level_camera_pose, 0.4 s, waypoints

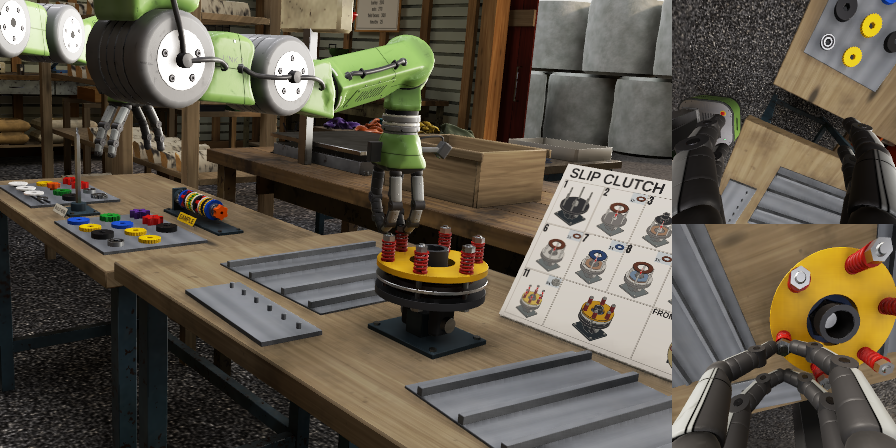R 109 261 1176, 0 100 0, 37 -1 -93, 10, tips 18 -14 146, 18 13 146, -18 4 145, -18 -5 145. L -427 215 1585, 0 100 0, 46 -1 89, 126, tips 19 74 147, 18 -74 147, -18 -74 146, -18 74 147. Base. Camera 1250, 1 22 98, 100 -6 0
R527565544500600500537499407010t500500500i500500500m500500500r500500500 L393554646500600500546499589126t500500500i500500500m500500500r500500500 B500500500

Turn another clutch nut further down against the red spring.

R527565548500600500451500413000t500530482i500456468m500461467r500540467 Lt500499501i500501500r500501499
